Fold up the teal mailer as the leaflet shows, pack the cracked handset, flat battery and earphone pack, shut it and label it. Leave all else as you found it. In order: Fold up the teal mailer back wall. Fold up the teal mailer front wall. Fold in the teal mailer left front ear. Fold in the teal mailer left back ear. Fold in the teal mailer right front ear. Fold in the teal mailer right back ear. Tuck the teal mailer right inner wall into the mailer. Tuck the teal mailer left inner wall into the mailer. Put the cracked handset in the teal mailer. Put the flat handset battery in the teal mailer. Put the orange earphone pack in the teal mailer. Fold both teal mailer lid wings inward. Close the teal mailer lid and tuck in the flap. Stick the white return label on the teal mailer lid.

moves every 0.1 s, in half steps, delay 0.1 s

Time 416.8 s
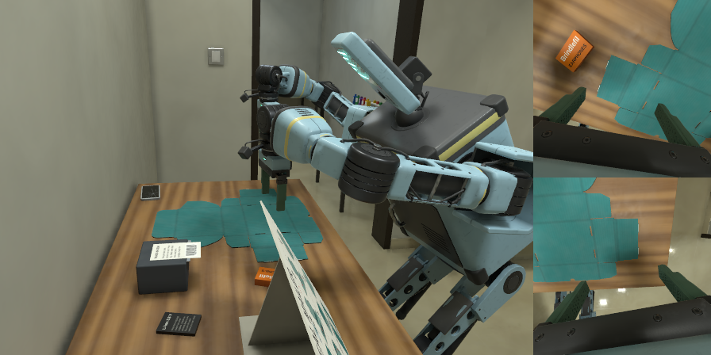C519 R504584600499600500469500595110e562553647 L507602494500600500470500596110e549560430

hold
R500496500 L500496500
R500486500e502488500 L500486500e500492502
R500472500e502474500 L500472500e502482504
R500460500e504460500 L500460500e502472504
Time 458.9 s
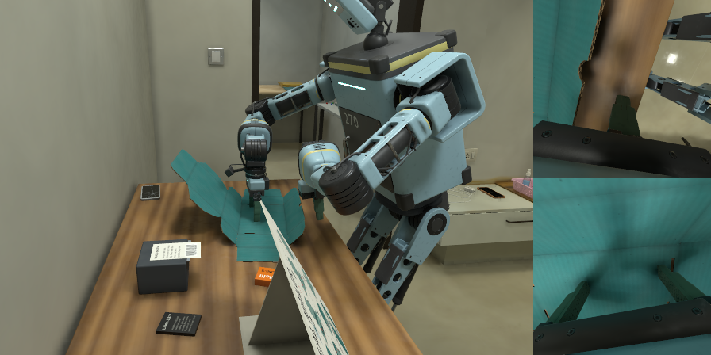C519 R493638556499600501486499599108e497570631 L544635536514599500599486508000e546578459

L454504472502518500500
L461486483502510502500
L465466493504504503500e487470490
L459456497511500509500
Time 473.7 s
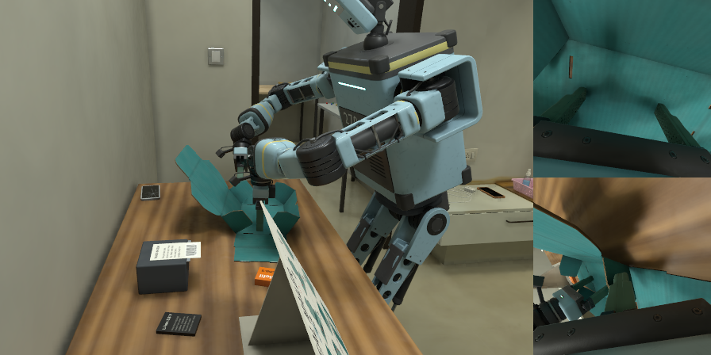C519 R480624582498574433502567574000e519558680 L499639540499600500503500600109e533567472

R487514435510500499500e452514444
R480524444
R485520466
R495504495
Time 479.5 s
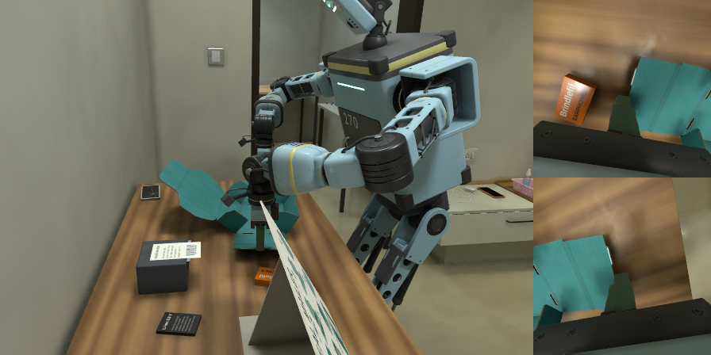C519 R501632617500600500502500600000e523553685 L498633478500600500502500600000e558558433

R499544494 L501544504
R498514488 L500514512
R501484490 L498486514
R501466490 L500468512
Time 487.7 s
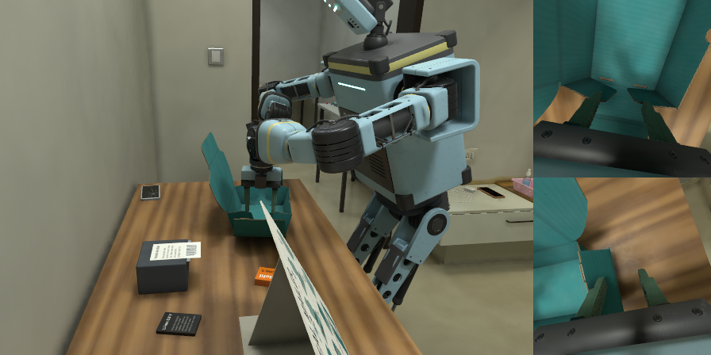C519 R496613590465594497501504600065e509557669 L499621518499600500600501494064e538553452

R483536466444476516500e574514573
R487542476447476513485e582520570
R492532471469486510500e542530525
R497516460495496507481 L502516500499500496482
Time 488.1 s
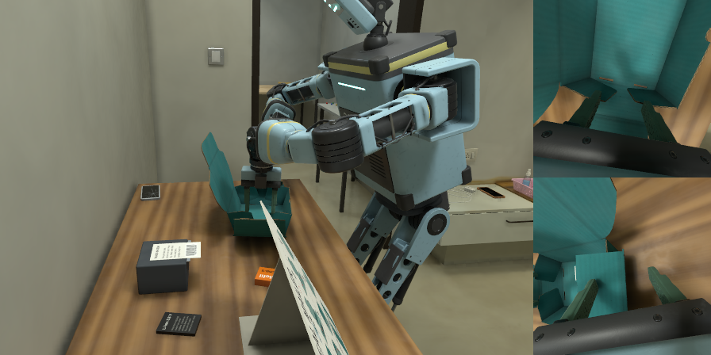C519 R493619584460582460486537592074e520560680 L498621518499600500600501494064e538553452

R498516456508502503500 L502522502499498494500
R497516466510504503500 L503526504501496492463
R498510482 L503528504500496488500
R499504494504502501500 L503526504500498484500
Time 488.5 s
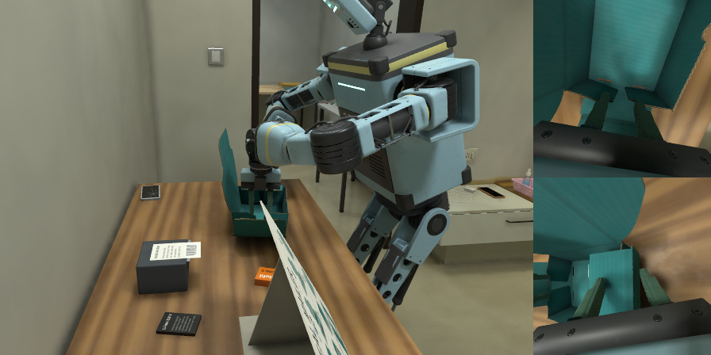C519 R493621575456580459483538591055e517567673 L499623519501600500600499495032e537554453

R498502500 L500522502500500488500
hold
hold
R494522497526512501497e464516444
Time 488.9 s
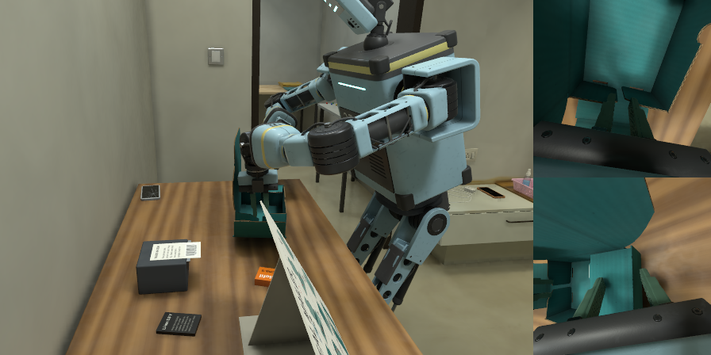C519 R493621574455580461484536592055e516568672 L499624519509600500600491496022e536555456

R488540498553526503497e439538387
R487546494555528503491e447546376
R492556497538522501500e474542411 L499520496
R494546503522512501488e493526450 L499514496
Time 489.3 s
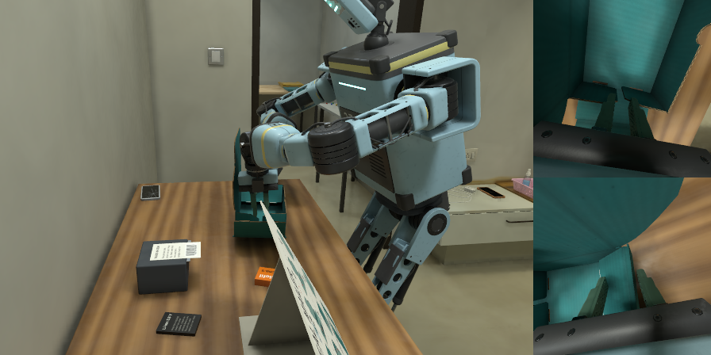C519 R491627573451586490497510599046e507574654 L499624520509600500600491496021e536555456

R497524510e500508488 L499506496
R498504512502500500479 L499500496
R497496510
R497494508500502500490
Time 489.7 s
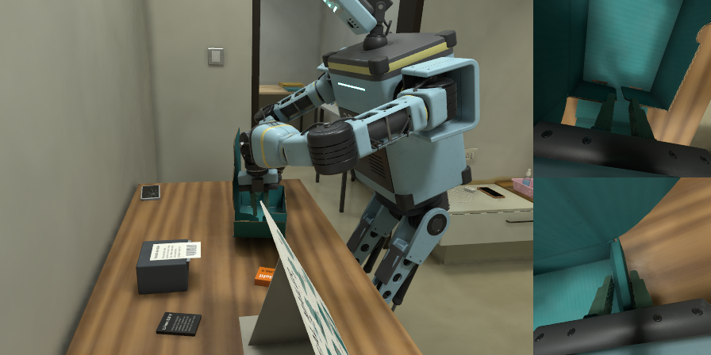C519 R491633575450587501502500600019e507577650 L499623519509600500600491496024e536555456

R500498502502500500492
R500500500502500500500
R500500498500500500497
hold
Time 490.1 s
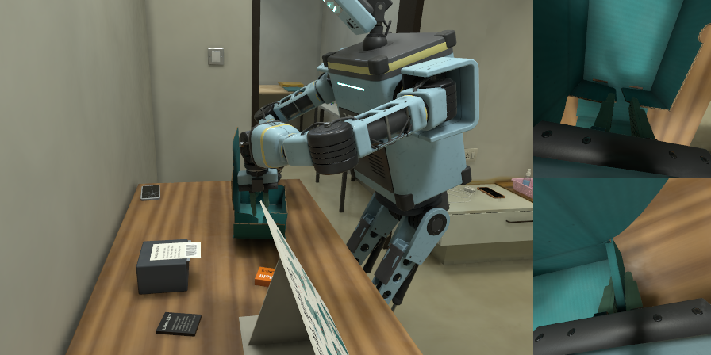C519 R490632576450587502503500600009e507577650 L499623519509600500600491496024e536555456

hold
R502506498
R502520498
R502532498
R500542500 L500506500500500498500
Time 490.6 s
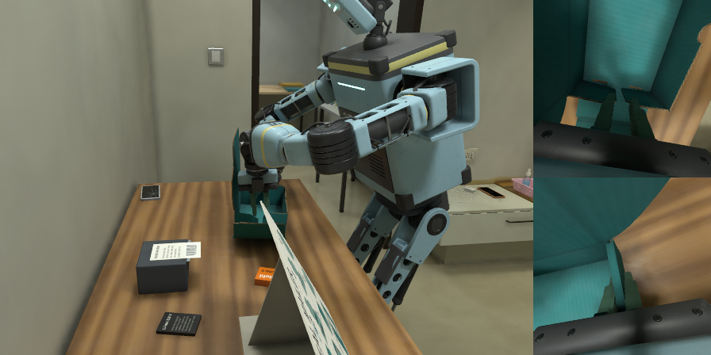C519 R491634576449586502503500600010e507578650 L499623519509600500600491496024e536555456

R502546500
R500536500500500498503
R500530500500500498497
R500526502500500500495
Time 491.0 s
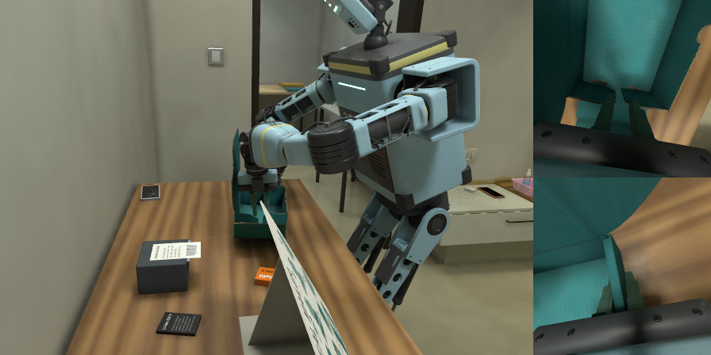C519 R491636576451587501502500600013e508579650 L499623520510600500599490496023e536555456

R498524500
hold
R498524500501500504497 L500504498
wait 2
R498514500499500504500 L504482497
R498506500 L507462493500496502503
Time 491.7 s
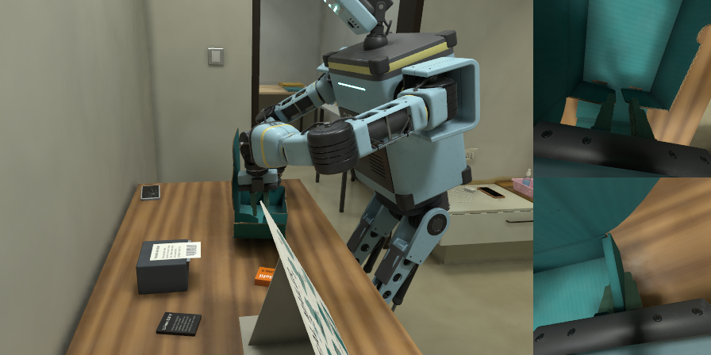C519 R491637576452587502502499600009e508579650 L500622519510600499599490496024e536555455

R498504500 L506448469500470518500
L506448441500444532512
L502460425504428528500e558476424
L496476424506420517512
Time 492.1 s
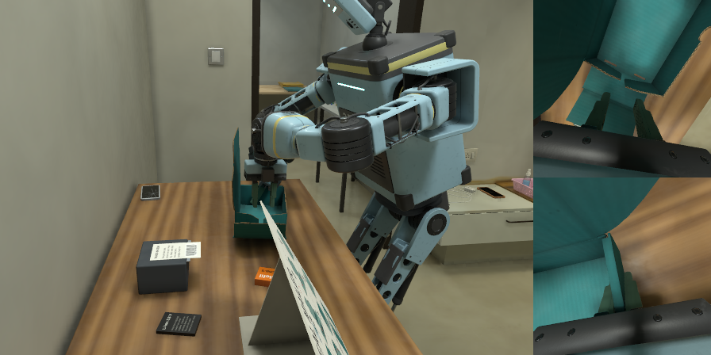C519 R491636576451587501502500600009e508579650 L501612509492600501595507531038e545549442

L492486422507416509500
L492492424509416507500
L488500427511418507500
L485508429513418504500
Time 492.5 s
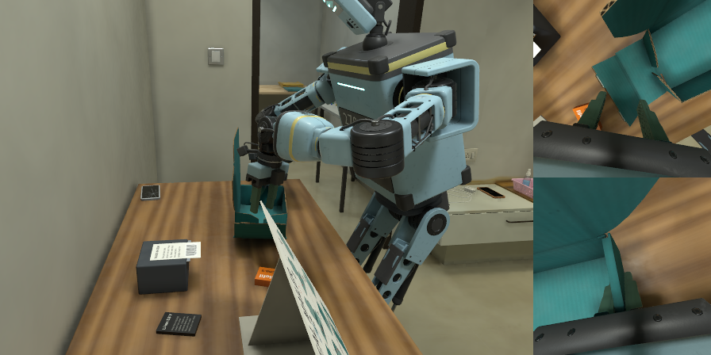C519 R491637576451587501502500600009e508579650 L499609494486599500564509577050e553549434

L483516434512418502500e537506477
L486526439512424502500e532508482
L490552457508446503500e523522491
L495574478504470501500e510534501
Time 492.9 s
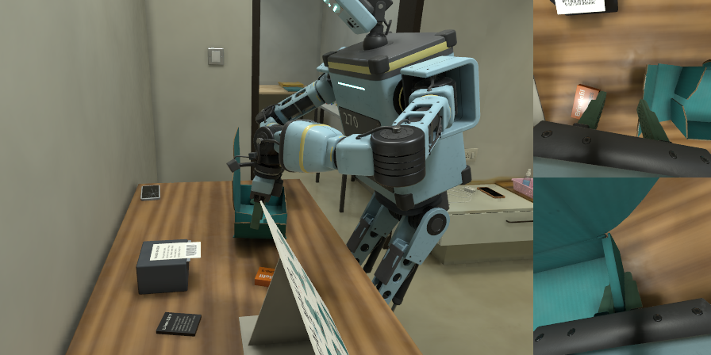C519 R491636576451587501502500600009e508579650 L495616480483599501508501600050e563553428

L496546513503488504500e495524509
L496508543501498506500
L493476566500500512500
L492468578500500514500
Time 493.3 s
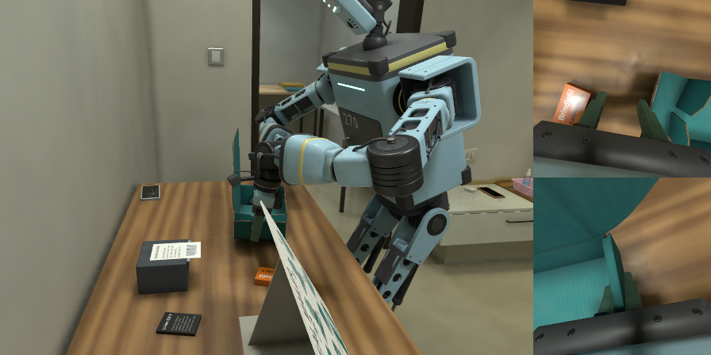C519 R491637576451587501502500600009e508579650 L495621485480598501502500600050e561556430

L491468584500500518500
L489474584502502518507
L490486576510504517500e477510523
L488502564522508517517e501516508
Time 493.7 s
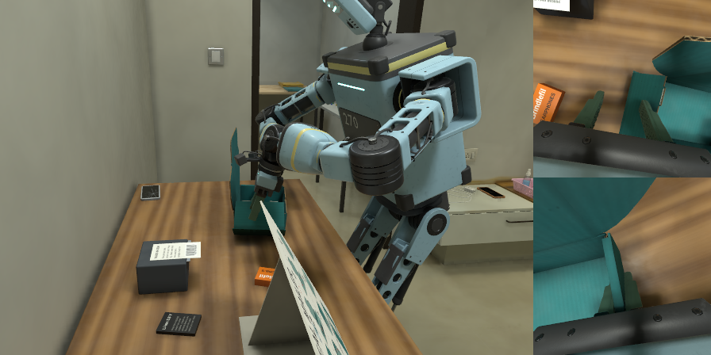C519 R491637576452588502503500600009e508579650 L493614503467594502503499600057e554558436

L489524542540518513500e540528481
L491538523554524509500e564532465
L493536521548520510500
L494530533532514510481
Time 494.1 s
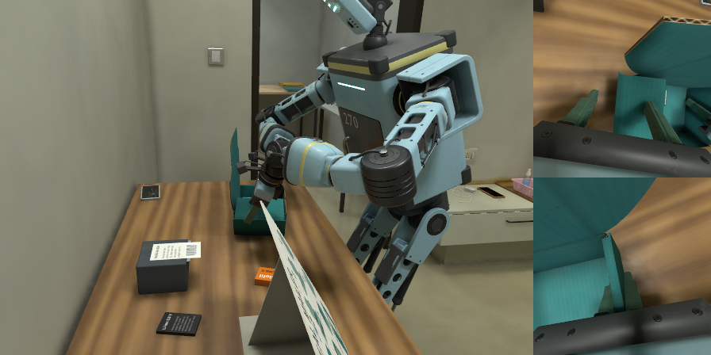C519 R491637576452587502503499600009e508579650 L491620512461584539519466592073e563564433

L498524545507504507500
L498520547485492506484
L496530533461480507500
L494552519443468508492
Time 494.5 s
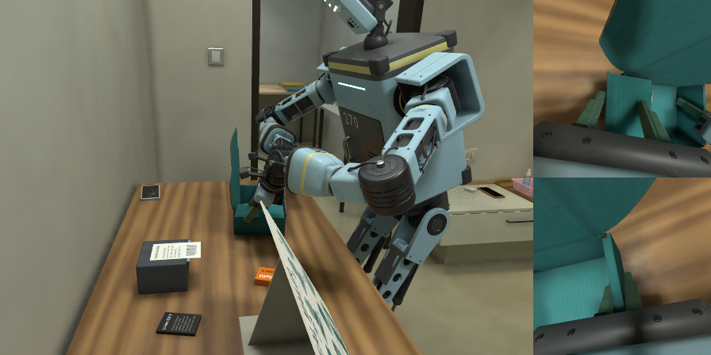C519 R491637576452588502503499600009e508578650 L490622520455583531517474595054e558570439

L493568505448470505500
R494504501500500500500 L494504501500500500500
L494504499506504497500
R494502499500498500505
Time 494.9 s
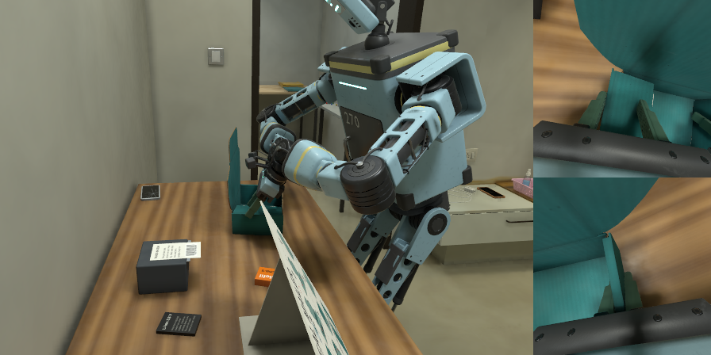C519 R491637577453588503505499600009e508579650 L490622522449584517509486599048e554572444

hold
L498502498494500499505
L500502498
hold
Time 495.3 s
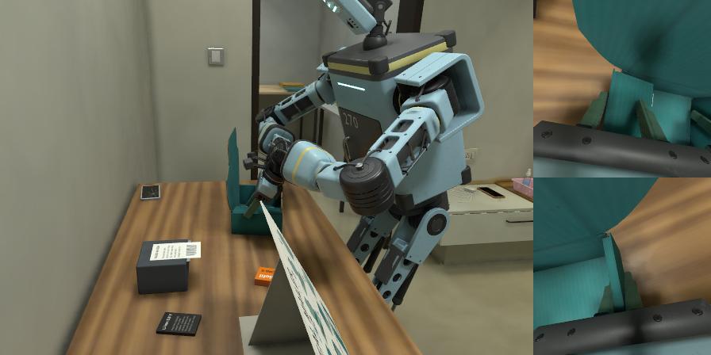C519 R490637577453588503505499600009e508579650 L489622522449585516509486599050e553572444

hold
hold
L497508508502506498500
L494516517503512496496
